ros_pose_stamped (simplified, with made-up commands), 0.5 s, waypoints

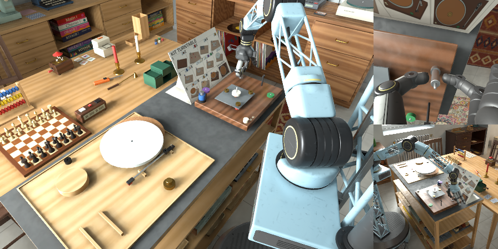R 368 -794 897, -1 0 -100, -22 -97 0, 28, tips 0 -26 158, 30 124 157, 0 24 160, -30 124 157. Base. Camera 215 576 1709, 26 -70 -67, -94 -33 -1
pose: {position: {x: 0.3682, y: -0.7942, z: 0.8971}, orientation: {x: -0.994, y: 0.112, z: 0.004, w: 0.001}}
gripper: {position: 0.0275}
thumb: {thumb_x: 0.0000, thumb_y: -0.0264, thumb_z: 0.1575}
index: {index_x: 0.0303, index_y: 0.1244, index_z: 0.1572}
middle: {middle_x: 0.0000, middle_y: 0.0244, middle_z: 0.1597}
ring: {ring_x: -0.0303, ring_y: 0.1244, ring_z: 0.1571}
base: {forward: 0.0000, left: 0.0000, turn_left: 0.000}

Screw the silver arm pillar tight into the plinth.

pose: {position: {x: 0.3681, y: -0.7943, z: 0.8968}, orientation: {x: -0.937, y: -0.348, z: 0.003, w: 0.002}}
gripper: {position: 0.0289}
thumb: {thumb_x: 0.0000, thumb_y: -0.0272, thumb_z: 0.1576}
index: {index_x: 0.0303, index_y: 0.1247, index_z: 0.1571}
middle: {middle_x: 0.0000, middle_y: 0.0246, middle_z: 0.1598}
ring: {ring_x: -0.0303, ring_y: 0.1244, ring_z: 0.1578}
base: {forward: 0.0001, left: 0.0000, turn_left: 0.000}
